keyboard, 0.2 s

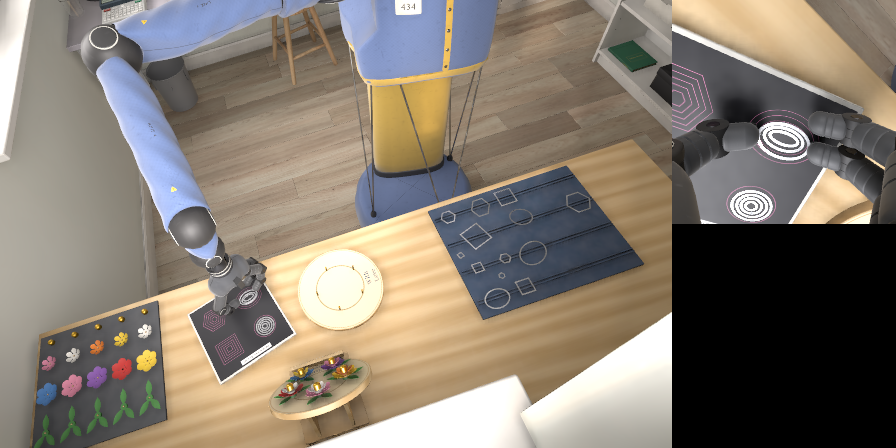R -385 1052 451, 1 100 2, 60 -2 80, 42, tips 0 -33 159, 15 30 159, -15 32 160. Base. Camera 1848, -11 84 53, 99 13 0

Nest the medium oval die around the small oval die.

> x4
